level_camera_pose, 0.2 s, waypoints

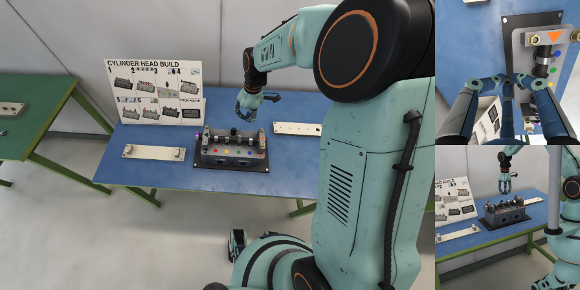R 119 565 448, 1 100 -1, -63 0 -78, 8, tips 0 -12 146, 11 6 146, -11 6 146. Base. Camera 736, 0 87 49, 100 0 0
R530641362501600499437500422008t500500500i500500500m500500500 B500500500

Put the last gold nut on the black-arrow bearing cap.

R507636352500600499483499402000t500508496i490494494m510495494 B499500500
